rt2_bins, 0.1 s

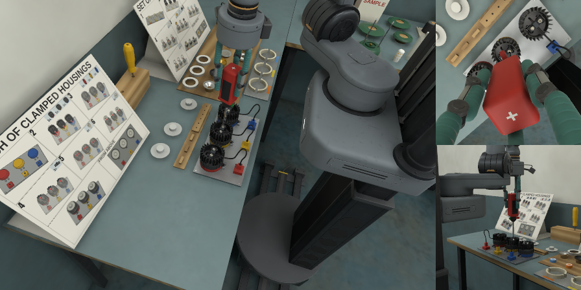R 363 9 1031, 0 0 -100, -6 -100 0, 47. Base. Camera 275 607 1521, 10 -62 -78, -96 -27 10

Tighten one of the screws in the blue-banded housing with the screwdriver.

0 128 127 131 128 128 128 188 128 128 128
